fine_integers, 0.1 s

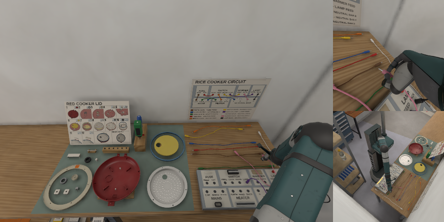R 580 -345 71, 24 16 -96, 55 -84 0, 0, tips 18 35 107, 19 55 108, 7 46 62. Base. Camera 24 181 883, 74 8 -66, 10 -99 0
58031,-34467,7060,-29054,-8622,-4267,22,1762,3489,10666,1877,5467,10826,650,4555,6241,0,0,0

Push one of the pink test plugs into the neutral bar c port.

58648,-33990,3660,-28992,-8621,-4335,0,2091,5524,9532,2362,3483,9150,652,4558,6234,-8,0,-3
